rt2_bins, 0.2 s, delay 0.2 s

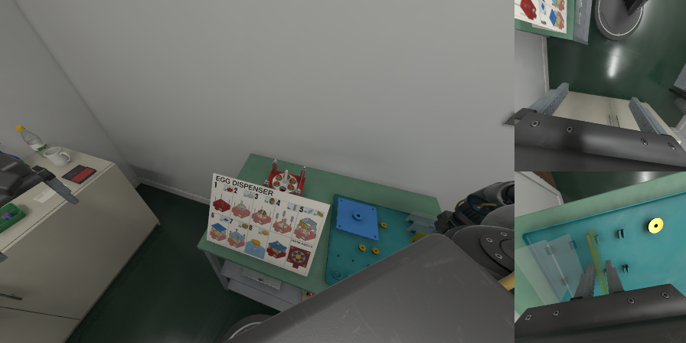R 150 -787 60, 0 1 -100, -75 67 1, 20. L 430 279 461, 0 0 -100, -71 71 0, 110. Base. Camera 124 -31 776, 63 -26 -73, -38 -93 0

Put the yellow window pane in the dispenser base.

0 128 128 128 128 128 128 254 128 128 128 128 128 128 0 128 128 128
